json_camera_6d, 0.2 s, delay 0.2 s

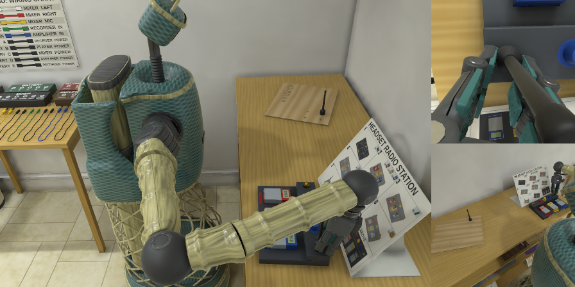R 313 282 1012, -14 76 63, 38 -54 75, 24. Base. Camera 901, -5 -82 -57
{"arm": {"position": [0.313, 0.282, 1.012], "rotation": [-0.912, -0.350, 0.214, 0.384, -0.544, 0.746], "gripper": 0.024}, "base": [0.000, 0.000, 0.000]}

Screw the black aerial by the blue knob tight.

{"arm": {"position": [0.306, 0.288, 1.006], "rotation": [-0.581, -0.600, 0.550, 0.811, -0.368, 0.455], "gripper": 0.014}, "base": [0.000, 0.000, 0.000]}
